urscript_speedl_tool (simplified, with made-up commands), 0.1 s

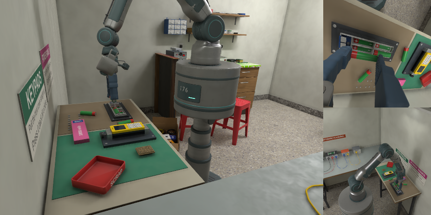R -197 277 880, 10 97 -24, 37 -26 -89, 63. Base. Camera 351, 1 34 94, 100 -3 0

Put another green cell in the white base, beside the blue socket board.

speedl(in_tool([0.003, -0.007, 0.038, 0.00, 0.00, 0.00]), a=5)
rq_move(94)
set_base([0.000, 0.000, 0.00])
